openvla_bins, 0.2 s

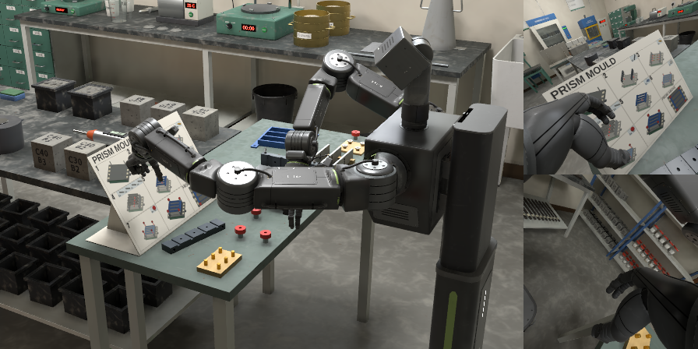R 92 118 1902, 0 92 39, -23 38 -89, 49, tips 13 9 105, 20 71 106, 6 70 105, -8 34 56, -18 33 50. L -292 0 1948, 27 73 62, 71 28 -64, 50, tips 13 -8 104, 20 -71 105, 5 -70 105, -9 -34 55, -18 -32 50. Base. Camera 1815, -1 -91 -41

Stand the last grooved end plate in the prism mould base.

116 128 137 126 154 137 164 128 128 128 128 128 128 128 128 128 128 128 128 128 128 128 136 159 137 128 128 128 164 128 128 128 128 128 128 128 128 128 128 128 128 128 128 128 128 128 128
